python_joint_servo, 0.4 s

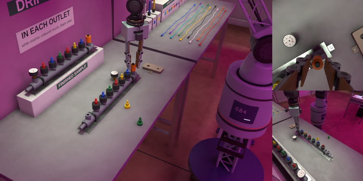R joints 73 32 120 0 28 55, 220 -613 108, 0 0 -100, -79 61 0, 39. Torso joints 132. Base. Camera 1437 -3 919, -73 -35 -59, -46 89 4
arm.servo_j([1.272, 0.552, 2.098, 0.003, 0.488, 0.953])
arm.gripper.move(0.039)
torso.move(0.132)
base.move(0.000, 0.000, 0.000)

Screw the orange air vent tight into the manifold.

arm.servo_j([1.269, 0.554, 2.096, -0.008, 0.493, 0.303])
